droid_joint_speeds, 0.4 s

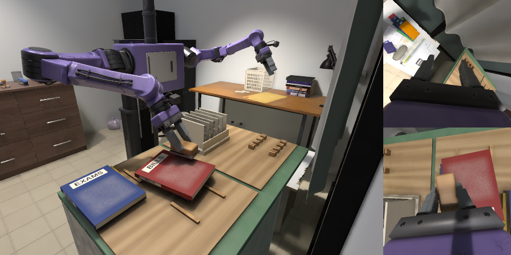R joints 116 77 54 122 53 55 31, 534 -284 123, 57 16 -81, 18 -98 -8, 43. L joints 156 91 42 110 65 83 32, 532 428 283, 60 -11 -79, 42 -79 44, 60. Torso joints 704. Base. Camera 938 -713 433, -60 70 -40, 76 65 0

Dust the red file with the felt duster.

[-0.14, -0.05, -0.06, -0.07, -0.07, -0.20, 0.14, 0.65, 0.00, 0.00, 0.00, 0.00, 0.00, 0.00, 0.00, 0.36, 0.000, 0.000, 0.000, 0.000]
